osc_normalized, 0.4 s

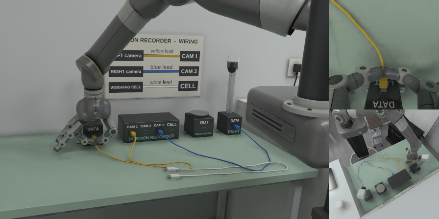R 563 516 828, 16 0 -99, -9 100 -2, 0, tips 0 -12 158, 30 121 160, 0 9 160, -30 118 163. Camera -496 476 1225, 95 -18 -25, -17 -98 4

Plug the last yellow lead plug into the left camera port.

[0.045, 0.009, 0.001, 0.000, 0.000, 0.000, 1.00, 0.000, 0.000, 0.000, 0.000, 0.000, 0.000, 0.000, 0.000, 0.000, 0.000, 0.000, 0.000]
